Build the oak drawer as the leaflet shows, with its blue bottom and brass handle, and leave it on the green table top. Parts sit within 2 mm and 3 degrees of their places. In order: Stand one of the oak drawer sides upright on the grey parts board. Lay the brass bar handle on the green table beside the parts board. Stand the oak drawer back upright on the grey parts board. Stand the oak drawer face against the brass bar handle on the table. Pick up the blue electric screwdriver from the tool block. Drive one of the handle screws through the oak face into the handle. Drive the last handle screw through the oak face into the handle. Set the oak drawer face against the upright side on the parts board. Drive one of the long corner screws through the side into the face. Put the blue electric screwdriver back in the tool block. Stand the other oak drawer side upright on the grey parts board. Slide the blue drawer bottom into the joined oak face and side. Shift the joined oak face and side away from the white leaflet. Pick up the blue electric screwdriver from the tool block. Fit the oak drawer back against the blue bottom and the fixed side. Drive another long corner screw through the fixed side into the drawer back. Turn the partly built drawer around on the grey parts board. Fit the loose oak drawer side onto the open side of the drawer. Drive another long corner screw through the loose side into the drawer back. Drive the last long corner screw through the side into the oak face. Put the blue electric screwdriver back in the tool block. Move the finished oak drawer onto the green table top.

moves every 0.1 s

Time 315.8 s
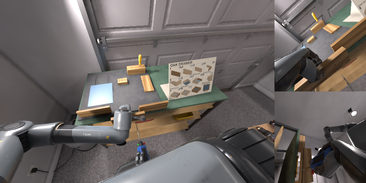C549 R504659274481493598421442481037t516520623i526571625m506576624r486568622e589614262 L482639321501600499518499402011t517466623i525438624m506439624r486439621e398582274

L499516504499502500500
L499520504500502500500
L499521503500502500500
L499519501
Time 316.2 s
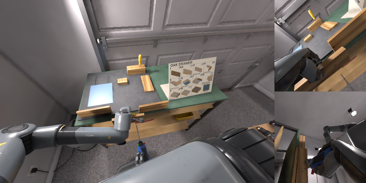C549 R504659274481493598421442481037t517520623i526571625m506576624r486568622e589614262 L481649323501600498515498401011t517466623i525438624m506439624r486439621e398584272

L500515500t507459477r499505499e502503499
L500510500r499505499e501501500
L500505501r499505498e501501500
L500503499r499506498e500501500
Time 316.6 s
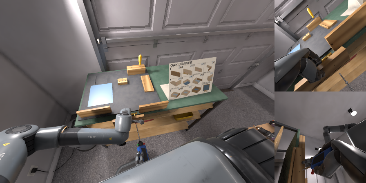C549 R504659274481493598421442481037t517520623i526571625m506576624r486568622e589614262 L481653323501600498514498401011t517466623i525438624m506439624r486440621e399586272

hold
Lr499505498
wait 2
Lr499505498
L500499500r499505499
